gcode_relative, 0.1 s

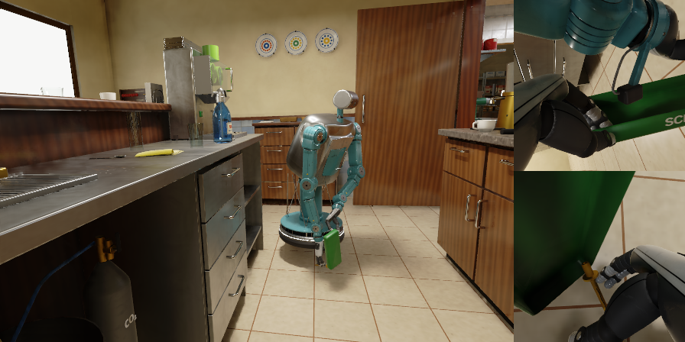R 259 -192 113, 20 62 -76, -1 -77 -64, 74, tips 15 4 126, 21 91 126, 4 94 125. L 344 -229 328, 63 -28 -73, 49 87 9, 0, tips 16 -39 124, 21 -52 125, 5 -53 125. Base. Camera 1231 -1743 1026, -70 69 -18, 70 71 -4

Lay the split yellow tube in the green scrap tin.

T1 G91 G1 X0.0 Y-0.3 Z-0.1 A-0.3 B-0.3 C0.0 S72.4
T2 G91 G1 X0.3 Y0.1 Z1.1
